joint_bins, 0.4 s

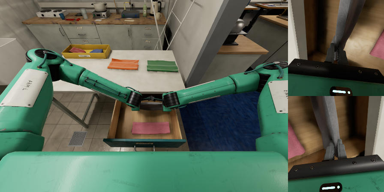R joints 89 37 -120 124 -139 69 13, 514 -141 806, 47 0 -88, 88 0 47, 9. L joints 92 21 -121 117 47 -69 21, 520 50 804, 47 0 -88, -88 0 -47, 9. Torso joints 603. Base. Head 0 52. Camera 131 -1 1387, 62 0 -79, 0 -100 0

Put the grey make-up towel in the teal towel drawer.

126 127 128 123 127 125 126 11 125 128 127 123 126 131 126 14 128 128 128 128 128 128
